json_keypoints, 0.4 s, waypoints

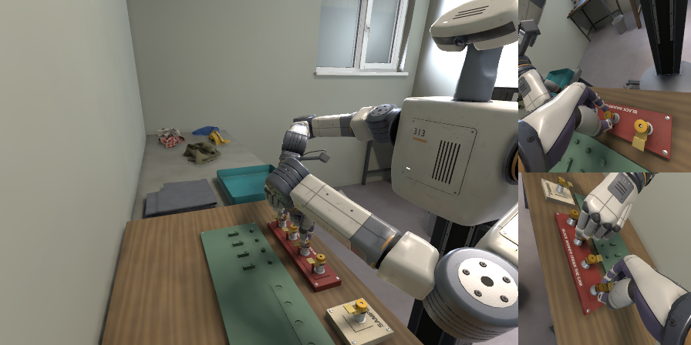R 428 -202 61, 0 -1 -100, 74 67 0, 5, tips 14 33 124, 15 62 126, 6 44 67, -9 40 59, -21 40 53. L 430 -62 62, 1 1 -100, 75 67 1, 6, tips 16 -32 125, 16 -61 126, 6 -44 67, -10 -40 59, -21 -40 54. Base. Camera 740 439 457, -32 -88 -35, -94 34 0
{"right": {"points": [428.1, -201.6, 181.1, 418.8, -210.8, 61.2, 437.6, -193.9, 61.1], "thumb": [14.1, 32.9, 124.3], "index": [15.2, 62.3, 125.5], "middle": [6.1, 44.1, 66.9], "ring": [-9.4, 40.0, 58.8], "little": [-21.1, 39.9, 53.4]}, "left": {"points": [428.9, -63.0, 182.3, 439.1, -53.9, 62.4, 420.0, -70.9, 62.2], "thumb": [15.6, -32.2, 124.5], "index": [15.9, -61.1, 125.7], "middle": [6.4, -44.4, 67.2], "ring": [-9.7, -40.3, 59.0], "little": [-21.0, -40.1, 53.6]}, "base": [0.0, 0.0, 0.000]}

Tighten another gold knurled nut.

{"right": {"points": [428.9, -203.0, 180.9, 421.0, -208.7, 60.9, 437.0, -196.7, 61.0], "thumb": [15.8, 41.5, 121.7], "index": [16.3, 54.1, 123.2], "middle": [6.1, 44.1, 63.5], "ring": [-10.4, 41.0, 56.4], "little": [-21.1, 40.8, 52.0]}, "left": {"points": [428.8, -62.7, 183.1, 437.6, -56.2, 63.2, 421.5, -68.1, 63.1], "thumb": [15.5, -41.1, 122.2], "index": [17.3, -51.4, 122.7], "middle": [6.4, -44.4, 63.7], "ring": [-9.6, -41.5, 56.5], "little": [-21.2, -41.0, 51.2]}, "base": [0.0, -0.1, 0.000]}
